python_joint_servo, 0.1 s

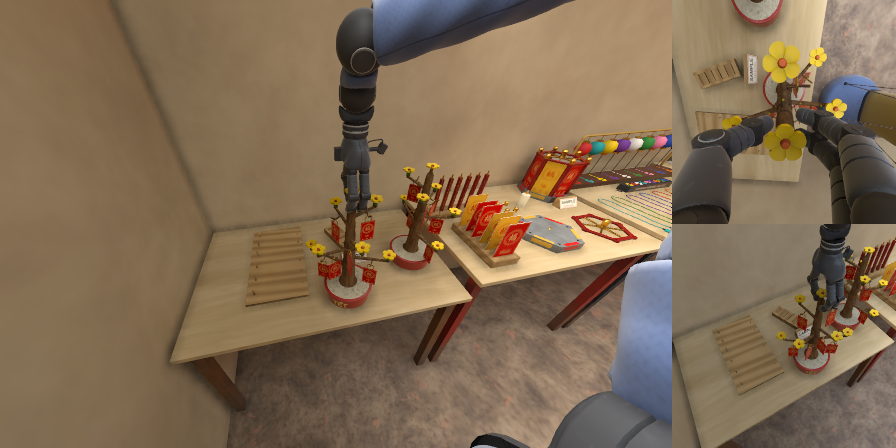R joints 142 32 -129 117 -65 34 -13, 658 -178 398, 0 0 -100, -100 -2 0, 27, tips 0 -25 177, 15 24 178, -15 24 178. Torso joints 556. Base. Head -12 37. Camera 140 -23 726, 78 -17 -60, -21 -98 0
arm.servo_j([2.477, 0.567, -2.245, 2.051, -1.127, 0.597, -0.225])
arm.gripper.move(0.027)
arm.move_thumb(0.000, -0.025, 0.177)
arm.move_index(0.015, 0.024, 0.178)
arm.move_middle(-0.015, 0.024, 0.178)
torso.move(0.556)
base.move(0.000, 0.000, 0.000)
head.move(-0.211, 0.645)

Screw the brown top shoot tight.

arm.servo_j([2.499, 0.551, -2.278, 2.056, -1.089, 0.598, -0.640])
arm.move_index(0.015, 0.025, 0.178)
head.move(-0.209, 0.645)
